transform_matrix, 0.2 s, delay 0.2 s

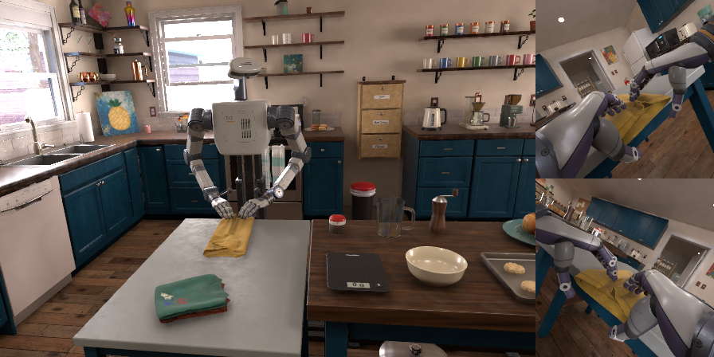R 239 -55 802, 46 44 -77, 71 34 62, 81, tips 15 -1 124, 21 95 126, 4 94 125, -13 95 122, -28 96 107. L 232 25 802, 45 -45 -77, -71 34 -62, 81, tips 15 1 124, 21 -94 126, 4 -95 125, -13 -95 121, -28 -96 106. Base. Camera 1918 366 1481, -96 -12 -27, -12 99 -4
right matrix: -0.533 0.711 0.458 0.239 0.831 0.338 0.442 -0.055 0.160 0.616 -0.771 0.802; gripper: 0.081; thumb: 0.015 -0.001 0.124; index: 0.021 0.095 0.126; middle: 0.004 0.094 0.125; ring: -0.013 0.095 0.122; little: -0.028 0.096 0.107
left matrix: -0.539 -0.712 0.451 0.232 -0.826 0.339 -0.451 0.025 0.168 -0.615 -0.770 0.802; gripper: 0.081; thumb: 0.015 0.001 0.124; index: 0.021 -0.094 0.126; middle: 0.004 -0.095 0.125; ring: -0.013 -0.095 0.121; little: -0.028 -0.096 0.106
base: 0.000 0.000 0.000

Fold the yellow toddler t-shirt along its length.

right matrix: -0.533 0.712 0.458 0.250 0.831 0.338 0.442 -0.052 0.160 0.616 -0.771 0.804; gripper: 0.079; thumb: 0.015 0.001 0.124; middle: 0.004 0.093 0.125; ring: -0.013 0.091 0.122; little: -0.028 0.093 0.108
left matrix: -0.539 -0.712 0.451 0.243 -0.826 0.339 -0.451 0.023 0.168 -0.615 -0.770 0.803; gripper: 0.078; thumb: 0.015 -0.001 0.124; index: 0.020 -0.094 0.126; middle: 0.004 -0.094 0.125; ring: -0.013 -0.094 0.121; little: -0.028 -0.095 0.107
